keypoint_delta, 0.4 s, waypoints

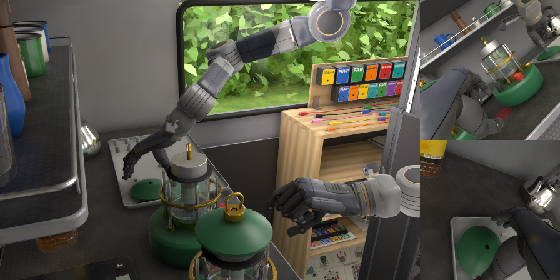R -154 457 813, -4 100 -5, -96 -3 28, 96, tips 15 -16 121, 21 110 122, 4 110 123, -12 111 120, -28 108 99. L 131 415 577, -64 77 6, 76 64 -7, 29, tips 15 -16 124, 15 -77 125, 6 -44 74, -10 -40 66, -21 -39 59. Base. Camera 503, 0 40 92, 100 0 0

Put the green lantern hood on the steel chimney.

R500530500495500501504500499t500500500i500500500m500500500r500500500l500500501 L500500500496497500503503500t500500500i500500500m500500500r500500500l500500500 B500500500
